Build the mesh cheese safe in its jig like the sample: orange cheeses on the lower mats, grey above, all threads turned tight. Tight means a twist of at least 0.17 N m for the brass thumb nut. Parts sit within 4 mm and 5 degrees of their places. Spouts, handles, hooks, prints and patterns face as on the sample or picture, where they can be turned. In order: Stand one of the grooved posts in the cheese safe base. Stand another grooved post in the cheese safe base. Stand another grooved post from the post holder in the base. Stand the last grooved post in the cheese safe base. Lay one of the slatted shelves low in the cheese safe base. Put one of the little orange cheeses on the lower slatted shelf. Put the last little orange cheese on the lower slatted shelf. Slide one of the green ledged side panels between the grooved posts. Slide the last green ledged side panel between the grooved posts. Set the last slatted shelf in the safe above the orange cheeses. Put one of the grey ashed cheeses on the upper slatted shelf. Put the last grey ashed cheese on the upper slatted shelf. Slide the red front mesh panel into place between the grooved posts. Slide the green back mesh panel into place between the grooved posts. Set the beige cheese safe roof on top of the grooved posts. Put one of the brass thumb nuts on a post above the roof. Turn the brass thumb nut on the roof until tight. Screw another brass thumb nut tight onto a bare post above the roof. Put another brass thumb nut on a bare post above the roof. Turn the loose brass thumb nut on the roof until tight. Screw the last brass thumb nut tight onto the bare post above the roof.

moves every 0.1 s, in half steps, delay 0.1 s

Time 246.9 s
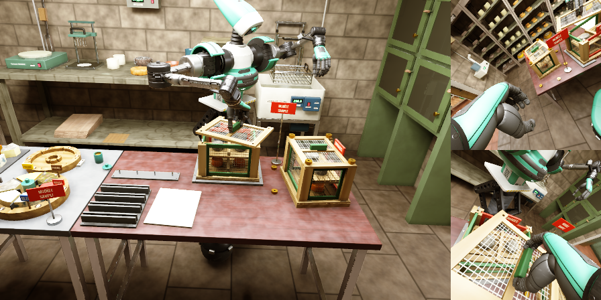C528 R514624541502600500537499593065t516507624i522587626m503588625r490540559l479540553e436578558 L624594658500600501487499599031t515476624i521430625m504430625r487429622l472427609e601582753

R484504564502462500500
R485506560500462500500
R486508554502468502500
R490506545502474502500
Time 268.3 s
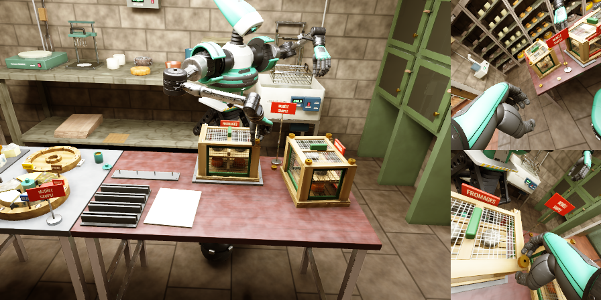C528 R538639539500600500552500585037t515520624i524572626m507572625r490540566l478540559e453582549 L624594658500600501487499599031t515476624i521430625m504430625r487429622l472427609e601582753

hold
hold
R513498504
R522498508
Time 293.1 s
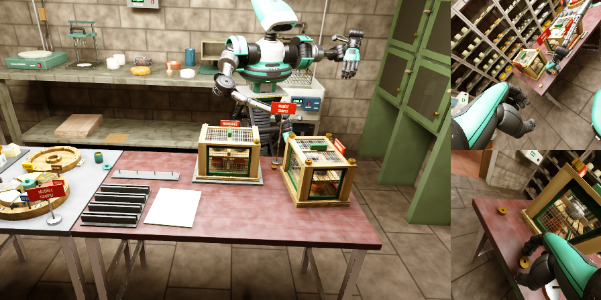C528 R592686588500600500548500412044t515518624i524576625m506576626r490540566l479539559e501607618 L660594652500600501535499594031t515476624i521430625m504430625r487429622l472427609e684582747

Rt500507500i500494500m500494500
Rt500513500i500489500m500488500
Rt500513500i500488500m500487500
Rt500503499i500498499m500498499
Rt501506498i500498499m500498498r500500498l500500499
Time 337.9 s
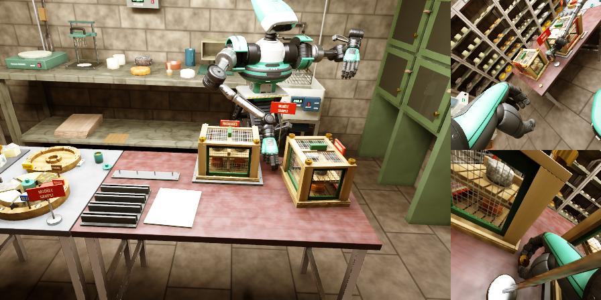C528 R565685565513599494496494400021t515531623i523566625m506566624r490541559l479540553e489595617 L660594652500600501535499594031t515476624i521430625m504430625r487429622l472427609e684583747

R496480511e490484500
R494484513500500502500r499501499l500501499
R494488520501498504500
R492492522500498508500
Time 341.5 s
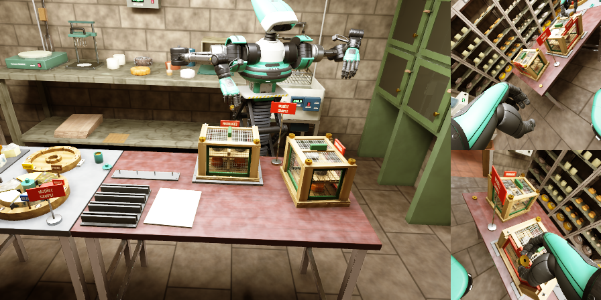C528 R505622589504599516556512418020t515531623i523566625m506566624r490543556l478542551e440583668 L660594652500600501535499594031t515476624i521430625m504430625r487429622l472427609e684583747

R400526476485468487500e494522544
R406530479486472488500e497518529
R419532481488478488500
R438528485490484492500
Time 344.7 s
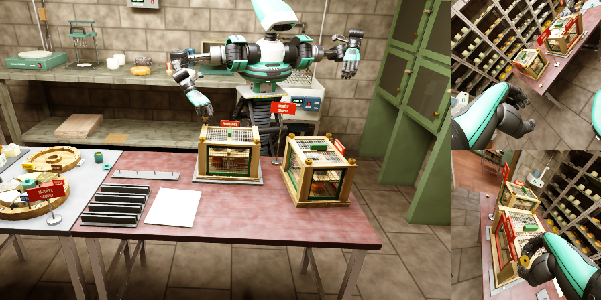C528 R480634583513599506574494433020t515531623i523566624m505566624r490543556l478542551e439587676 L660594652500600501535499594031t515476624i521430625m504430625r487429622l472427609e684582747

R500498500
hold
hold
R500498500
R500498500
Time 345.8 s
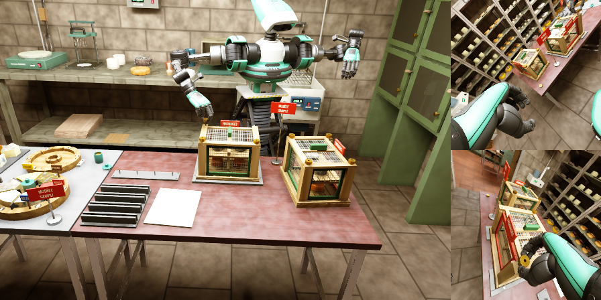C528 R481636583513599506574494433020t515531623i523566624m505566624r490543556l478542551e439587676 L660594652500600501535499594031t515476624i521430625m504430625r487429622l472427609e684582747

R500510500
R500510500
R500510500
hold
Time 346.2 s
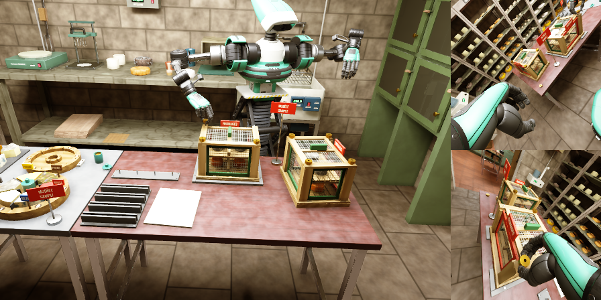C528 R481637583514599505574493433020t515531623i523566624m505565624r490543556l478542551e439587676 L660594653500600500535500594031t515476624i521430625m504430625r487429622l472427609e684582747

hold
R498504500t499511497m501495499
R498500500
R500492500
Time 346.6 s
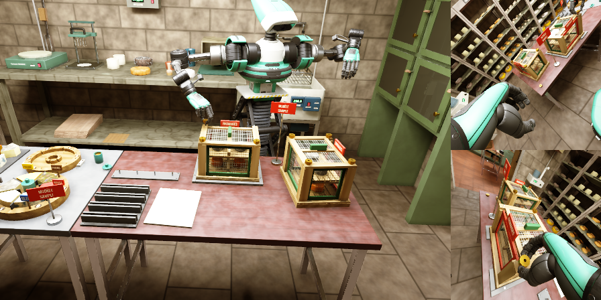C528 R481636583513599505574494433020t514531623i523565624m506566624r490543556l478542551e439587677 L660594652500600501535499594031t515476624i521430625m504430625r487429622l472427609e684582747

R500486500e501506496
R500484500
R500486500
R500490500t502511497
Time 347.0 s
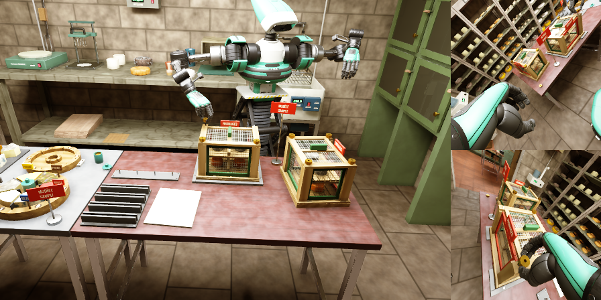C528 R481634583513599506574494433020t513531623i523565624m506566625r490543556l478542551e439588676 L660594652500600501535499594031t515476624i521430625m504430625r487429622l472427609e684583747

hold
hold
hold
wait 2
R500500500
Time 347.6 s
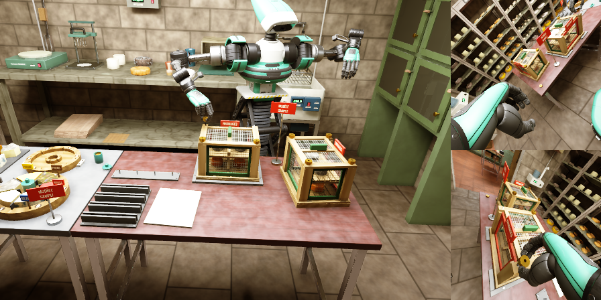C528 R481633583513599506574494433020t514531623i523565624m506566625r490543556l478542551e439587676 L660594652500600501535499594031t515476624i521430625m504430625r487429622l472427609e684583747

Rt503511497
hold
R500500500
hold
hold
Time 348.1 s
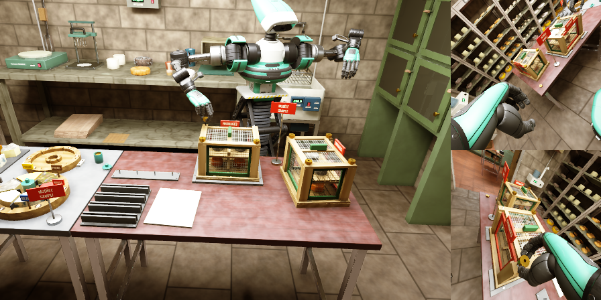C528 R481634583513599506574494433020t515530624i523565624m506566625r490543556l478542551e439587676 L660594652500600501535499594031t515476624i521430625m504430625r487429622l472427609e684583747

R500506500
R500514500
R498516500
R500512500
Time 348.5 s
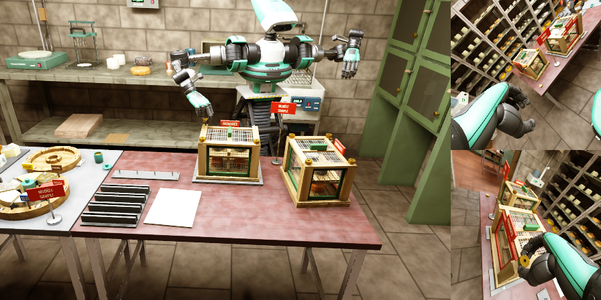C528 R481636583513599506574494433020t515530624i523565624m506566625r490543556l478542551e439587676 L660594652500600501535499594031t515476624i521430625m504430625r487429622l472427609e684583747

R500512500
R500512500
R500510500
hold
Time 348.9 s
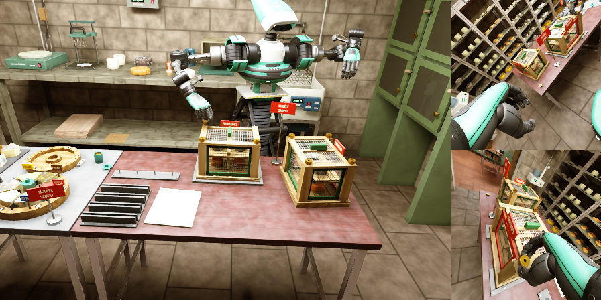C528 R481638583513599506574494433020t516531623i523566625m507566625r490543556l478542551e439587676 L660594652500600501535499594031t515476624i521430625m504430625r487429622l472427609e684583747

R498500502i499495499m499493497
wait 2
Rt500505499i500497500m500496499
Rt500499500i500499500m501500500
Ri500501500m501501500
Rt500498500i500502500m500502500
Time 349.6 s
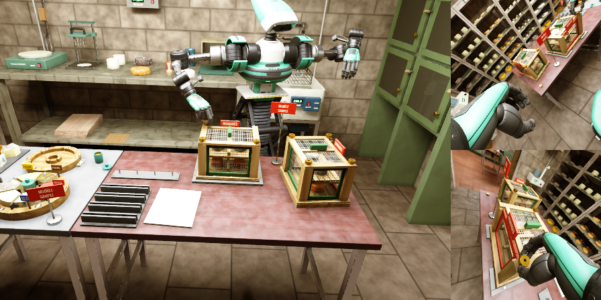C528 R480638583513599506574494433023t515530624i524568625m506568625r490543556l478542551e439587676 L660594652500600501535499594031t515476624i521430625m504430625r487429622l472427609e684583747

Rt500498500i500502500m500502500
R500500500t500497500i500503500m500502500
Rt500497500i500503500m500503500
hold
Rt500496500i500500499m500501500r500498502l500499501
Rt500496500i499500500r500498506l501498506
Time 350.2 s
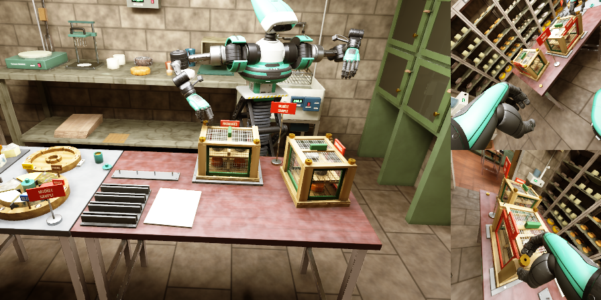C528 R480638583513599506574494433031t515526624i524571625m506572625r490542556l478541551e439587676 L660594652500600501535499594031t515476624i521430625m504430625r487429622l472427609e684583747

R502500500499500504500i500501500r500500505l500499504
R504500499496500511500t500497501r500500503l500499503
R506498499493500516500m500501501r500500502l500500502
R506498497491500518500r500500502
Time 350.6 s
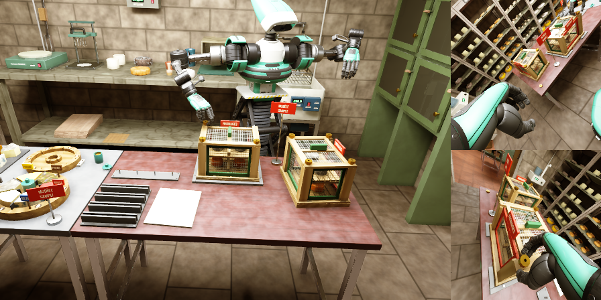C528 R481638583507600503574497433036t515521624i524572625m506572625r490541562l478540556e439587677 L660594652500600501535499594031t515476624i521430625m504430625r487429622l472427609e684583747

R504500491495500515500r500500502l501500502
R502502479498500509500r500500502
R509504482r500500502l500500502
R523504502l500500502
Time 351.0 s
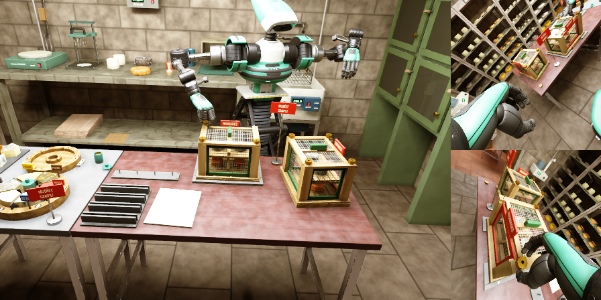C528 R482639580500600501574500433037t515521625i524572625m506573626r490541564l479540558e440585674 L660594652500600501535499594031t515476624i521430625m504430625r487429622l472427609e684583747

R535500514r500499501
R545500510t502503500r500499501
R543500490t503507499
R533500469t502510499
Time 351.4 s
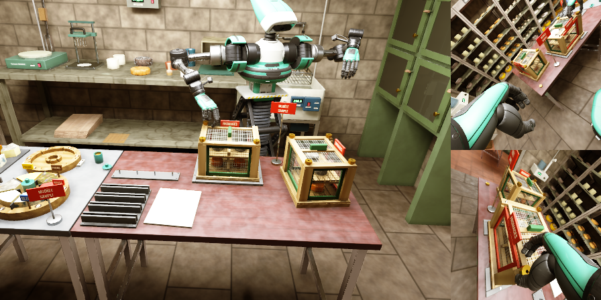C528 R489639581500600501574501433043t516515625i524572625m506573626r490540566l478539560e440585673 L660594653500600500535500594031t515476624i521430625m504430625r487429622l472427609e684583747

R511498459t500511499
R487500462
R465500474t495505499
R454502492t495500499
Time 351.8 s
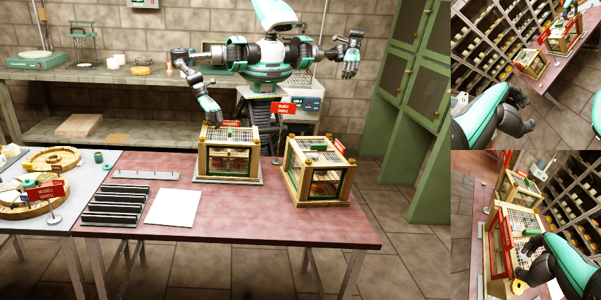C528 R487638574500600501574500433028t517530623i524572625m506573626r490540566l478539560e441583667 L661594652500600501535499594031t515476624i521430625m504430625r487429622l472427609e684583747

R456502512t495496500
R467502533t497492501e495522538
R489502541t499490502e494522542
R515500538t501491502
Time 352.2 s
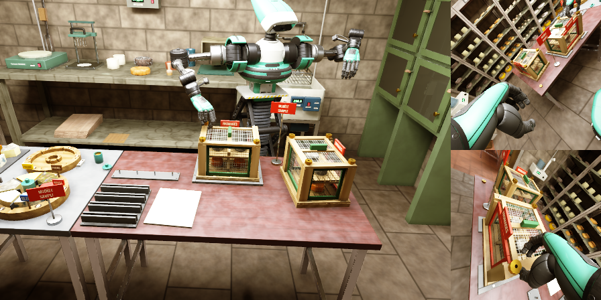C528 R482639578500600500574500433032t510525623i524572625m506573626r490540566l478539560e440586673 L660594652500600501535499594031t515476624i521430625m504430625r487429622l472427609e684583747

R533500526t504493501
R547498510t506497501
R543498490t507502500
R533498469t505507500
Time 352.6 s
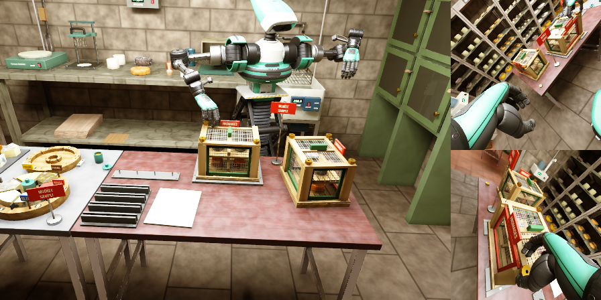C528 R489639581500600501575501433045t517512625i524572625m506573626r490540566l478539560e440585673 L660594653500600501535500594031t515476624i521430625m504430625r487429622l472427609e684583747

R511500461t502510500
R487500462t498511499
R465500474t494508499
R453502490t492503499
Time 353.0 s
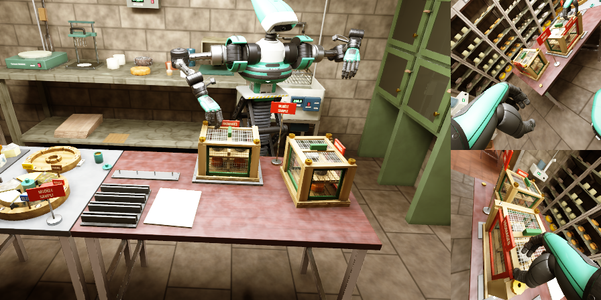C528 R488638574500600501574500433030t521528623i524572625m506573626r490540566l478539560e441583667 L661594652500600501535499594031t515476624i521430625m504430625r487429622l472427609e684583747

R455504510t492497500
R465504531t494492501
R487502541t497489502
R513500538t500490502
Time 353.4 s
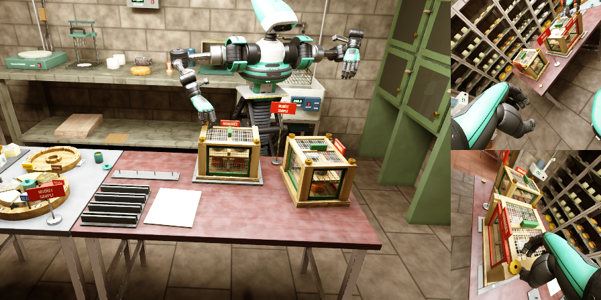C528 R482639578500600500574500433032t510525623i524572625m506573626r490540566l478539560e440585673 L660594652500600501535499594031t515476624i521430625m504430625r487429622l472427609e684583747

R535498526t503492502
R547498510t505496501
R543500490t507502500
R533500469t506507500
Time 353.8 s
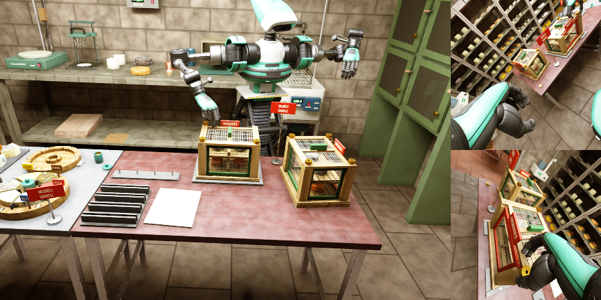C528 R489639581500600501574501433046t514511625i524572625m506573626r490540566l478539560e440585673 L660594653500600501535499594031t515476624i521430625m504430625r487429622l472427609e684583747

R511498459t503510499
R486498460t499511499
R464500472t494509499
R453500489t492504500
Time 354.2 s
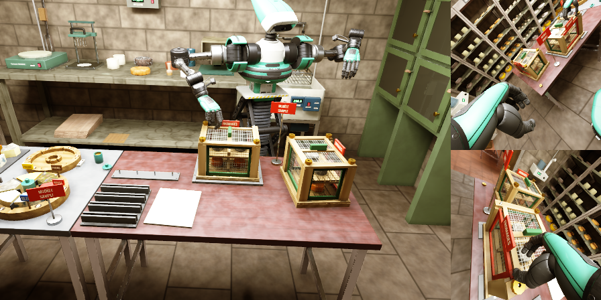C528 R489638575500600501574500433030t522527624i524572625m506573626r490540566l478539560e441583667 L661594652500600501535499594031t515476624i521430625m504430625r487429622l472427609e684583747

R453502511t491498500e497514525
R465502531t493492501
R489502541t497489501
R513502538t500490502
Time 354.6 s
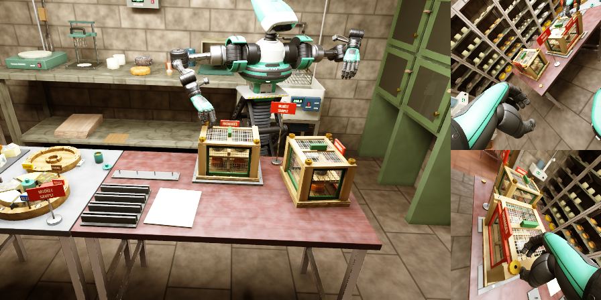C528 R482639578500600500574500433032t509526623i524572625m506573626r490540566l478539560e440585673 L660594652500600501535499594031t515476624i521430625m504430625r487429622l472427609e684583747

R533500524t504492501
R546498508t506496501
R543498490t507501500
R533498469t506507500
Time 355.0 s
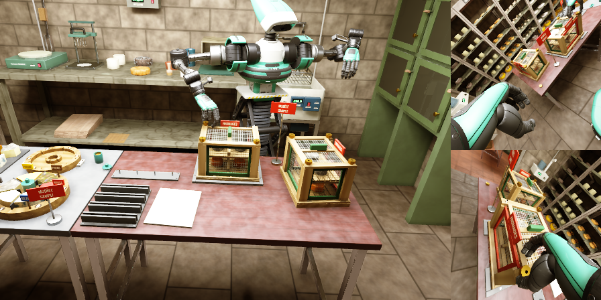C528 R489639581500600501574501433046t514511625i524572625m506573626r490540566l478539560e440585673 L660594653500600501535499594031t515476624i521430625m504430625r487429622l472427609e684583747

R511498459t503510500
R486498460t499512500
R467500474t494510499
R453502489
